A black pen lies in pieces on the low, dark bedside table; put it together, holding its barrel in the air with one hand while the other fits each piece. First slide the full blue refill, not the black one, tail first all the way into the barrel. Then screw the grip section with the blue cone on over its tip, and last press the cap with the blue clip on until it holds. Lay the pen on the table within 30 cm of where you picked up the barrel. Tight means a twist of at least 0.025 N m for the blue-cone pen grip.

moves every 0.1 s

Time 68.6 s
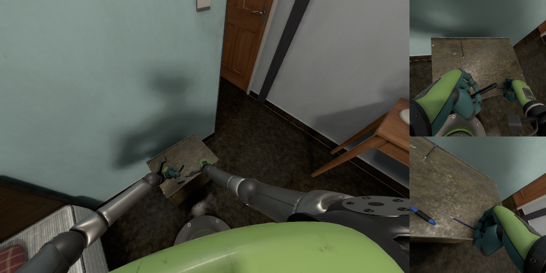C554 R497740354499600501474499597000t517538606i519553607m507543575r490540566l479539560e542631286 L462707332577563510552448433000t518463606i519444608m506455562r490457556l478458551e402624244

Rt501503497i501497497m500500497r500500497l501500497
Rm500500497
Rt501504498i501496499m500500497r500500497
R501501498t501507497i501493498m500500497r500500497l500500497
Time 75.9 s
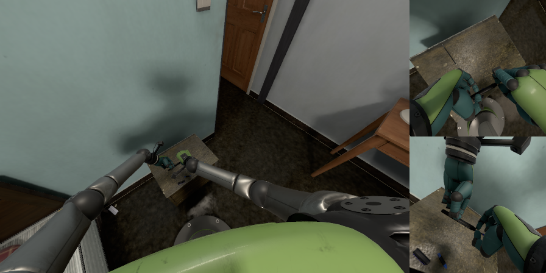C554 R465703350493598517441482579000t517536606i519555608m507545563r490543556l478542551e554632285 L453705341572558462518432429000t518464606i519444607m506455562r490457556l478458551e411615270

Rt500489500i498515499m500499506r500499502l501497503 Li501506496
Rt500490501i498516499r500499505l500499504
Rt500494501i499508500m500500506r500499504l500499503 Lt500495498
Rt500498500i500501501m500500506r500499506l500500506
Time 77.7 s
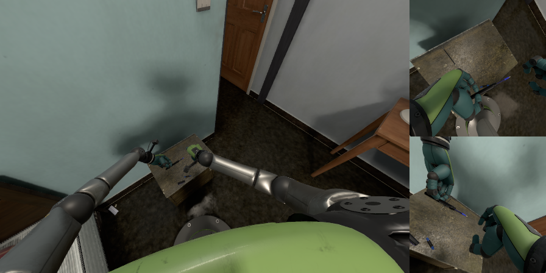C554 R481690352494599515442484580015t517526606i517568608m507544574r490540566l478540559e573629287 L451698340575554461512432428000t517464606i519444607m506455562r490457556l478458551e405613267

R508536481495502499500 L495453495504507484500t501494497
R492549478495502500500 L503450496505509481500t501492496i502508495e484494491
R479552479497501500500 L512451499505510479500t501491495i502509494
R474550481498501499500 L520454501505510478500t501489495i502510494
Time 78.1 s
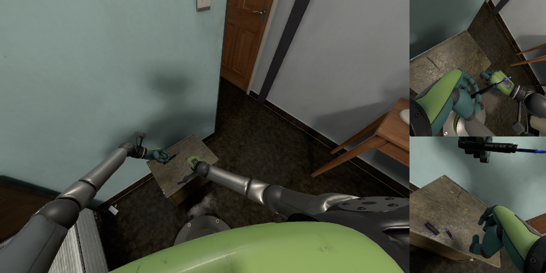C554 R479712342495600508444490582015t517526606i517568608m507544574r490540566l478540559e566633280 L453674338582534453481439423000t518464606i519444607m506455562r490457556l478458551e398611263

R477547486 L530463504504509479500t502488494i502511493
R483544490499501500500 L534472507504508482500t502487493i503513492
R491533495 L530483507503505487500t501489494i502511493
R496519498 L520491504502503492500t501493496i502507495
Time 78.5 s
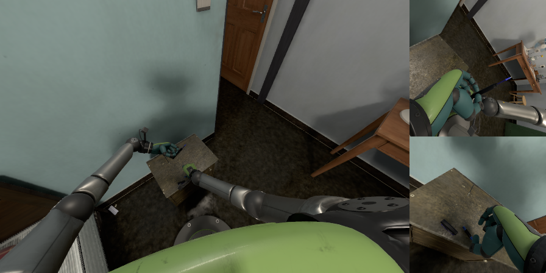C554 R472728338495600507444492583015t517526606i517568608m507544574r490540566l478540559e548635276 L464663340583518447461450423000t518464606i520444607m506455562r490457556l478458551e405613268

R500509500 L510496502t500495497i500506496
Lt501495497
hold
hold
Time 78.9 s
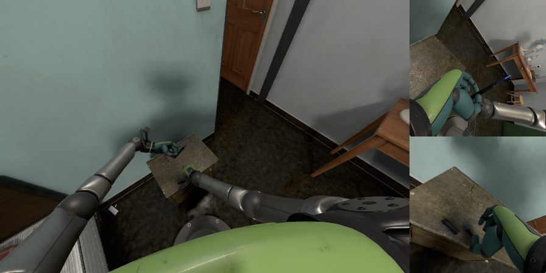C554 R472730338495600507445491583015t517526606i517568608m507544574r490540566l478540559e546635276 L467661340583516446459452423000t517464606i519444607m506455562r490457556l478458551e407614269

hold
hold
Re503498507
R499500500e506496514
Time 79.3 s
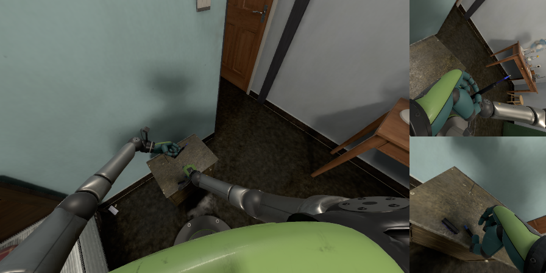C554 R473730338495600507445491583015t517526606i517568608m507544574r490540566l478540559e547635277 L467662340583516446459452423000t518464606i519444607m506455562r490457556l478458551e407614269

Re506495517
Re505494517
Re505493518
Re503493518
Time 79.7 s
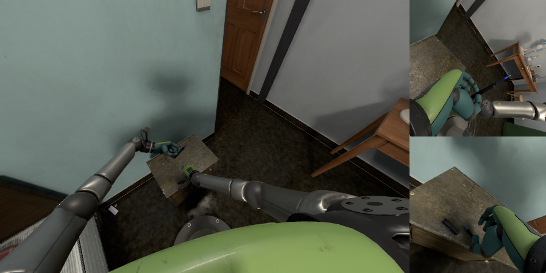C554 R472730338495600507445491583015t517526606i517568608m507544574r490540566l478540559e548632284 L467662340583516446459452423000t518464606i519444607m506455562r490457556l478458551e407614269

R500500500e502492518
Re500491518
Re499491517
R500500500e498490517
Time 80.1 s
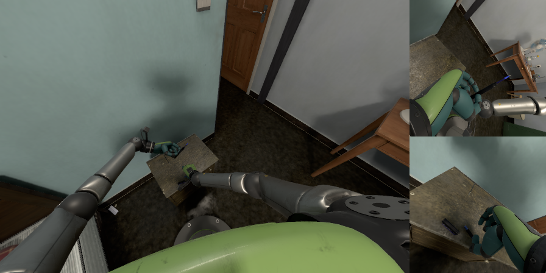C554 R472730338495600507445491583015t517526606i517568608m507544574r490540566l478540559e549628292 L467662340583516446459452423000t518464606i519444607m506455562r490457556l478458551e407614269

Re497490517
R500504499499501501500
R500510497498505503500e491502495
R499515496497507505500
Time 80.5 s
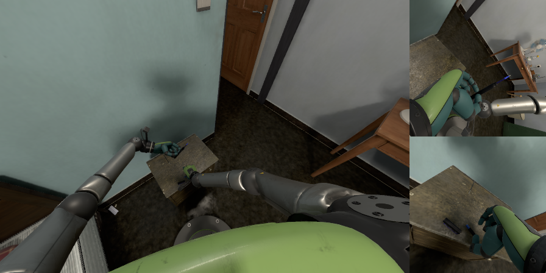C554 R472733338492600506449491586015t517526606i517568608m507544574r490540566l478540559e546627294 L467662340583516446459452423000t518464606i519444607m506455562r490457556l478458551e407614269

R499518497497507505500
R500517500498505503500
R500512503
R501508504500501500500
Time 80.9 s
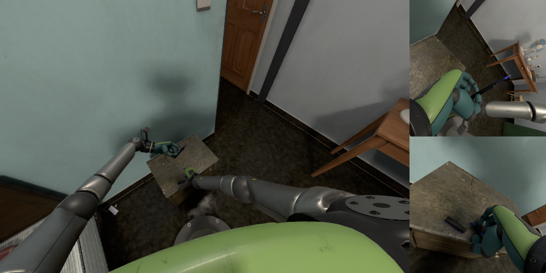C554 R472739338488599504454491589015t517526606i517568608m507544574r490540566l478540559e537628288 L467662340583516446459452423000t518464606i519444607m506455562r490457556l478458551e407614269

R501506504
R500504502
R501503501500500500500
hold
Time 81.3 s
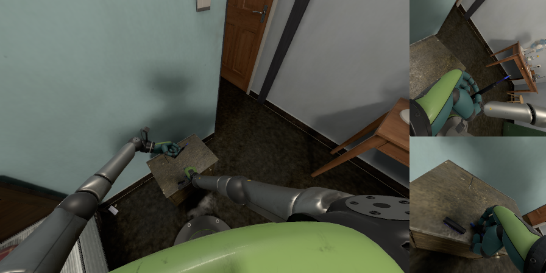C554 R472740339488599503455492589014t517527604i517568608m507544574r490540566l478540559e531628287 L467662340583516446459452423000t518464606i519444607m506455562r490457556l478458551e407614269

hold
Rt500498504i500499500
Rt500503503i500495500
R502502498
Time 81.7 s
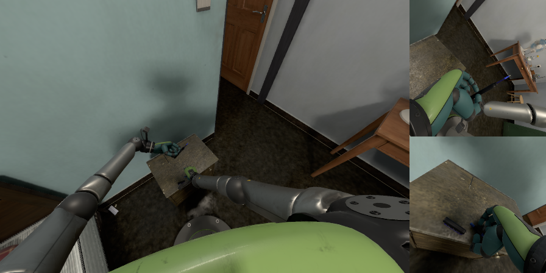C554 R471740339488599503455492589012t517527604i517565608m507544574r490540566l478540559e531627287 L467662340583516446459452423000t518464606i519444607m506455562r490457556l478458551e407614269

Rt500503502i500495500
Ri501495499
Ri501495500
Rt501502503i501495500
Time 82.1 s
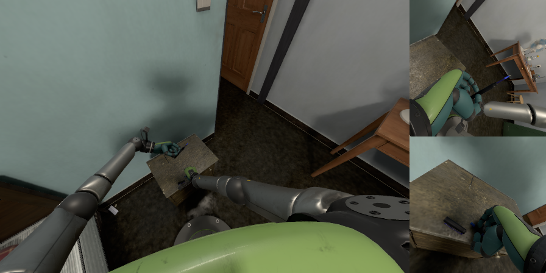C554 R472740339488599503455492589006t517530604i518560608m507544574r490540566l478540559e531628287 L467662340583516446459452423000t518464606i519444607m506455562r490457556l478458551e407614269

R502502499t500502502i500495500
Rt500503502i500495500
Rt500503502i500495500
Rt500503502i500496500
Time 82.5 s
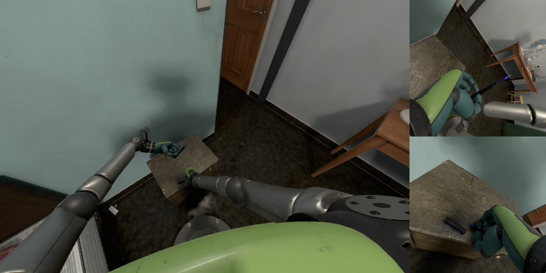C554 R471740339488599503455491589000t517534604i519555608m507544574r490540566l478540559e531627287 L467662340583516446459452423000t518464606i519444607m506455562r490457556l478458551e407614269

Rt500499502i500499500
Rt501502500i501497498m500500498r500500498l501500499
Rt501505498i501494496m500500497r500500497l501500497
Rt501506498i501493496
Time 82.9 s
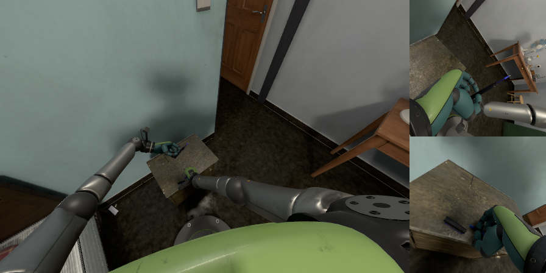C554 R472740339488599504455491589000t518536604i519554607m507544571r490540564l479540557e531628287 L467662340583516446459452423000t518464606i519444607m506455562r490457556l478458551e407614269

Rt501506499i502492497m500500497r500500497
Rm500500497r500500497l500500498
Rt501507498i502491496m500500497l500500498
R502501500t501511496i500488493m500500497r500500497l500500498
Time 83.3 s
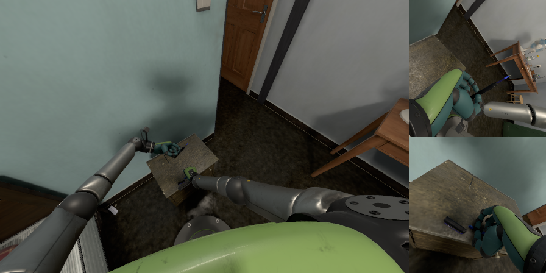C554 R472740339488599503455491589000t518536604i523554607m507544568r490540561l479540555e531628287 L467662340583516446459452423000t518464606i519444607m506455562r490457556l478458551e407614269

R502499500m500500497r500500497l500501498
R502495500t502512494i499487492m500500497l500501498
R501491500t503513493m500500497r500501498l500501498
R500484500r500501498l500501498
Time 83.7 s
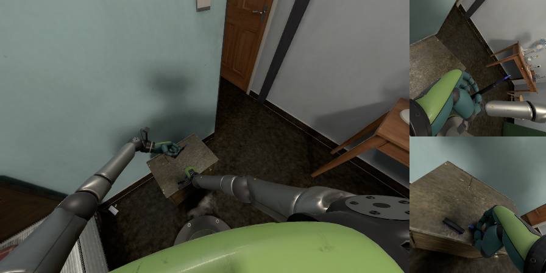C554 R472737339488599504455491589000t518536605i519553607m507544564r491541558l479541552e537628289 L467662340583516446459452423000t518464606i519444607m506455562r490457556l478458551e407614269

R500481500m500501498
R501488500
Ri503488493r499501499
hold
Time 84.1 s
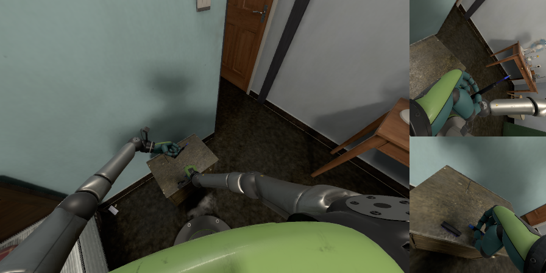C554 R472733339488599504455491589000t518536605i519553608m507545563r490541557l478542551e545628292 L467662340583516446459452423000t518464606i519444607m506455562r490457556l478458551e407614269

R500500500
R500498500
R501491501502500500500r500502499
R504481502505499501500
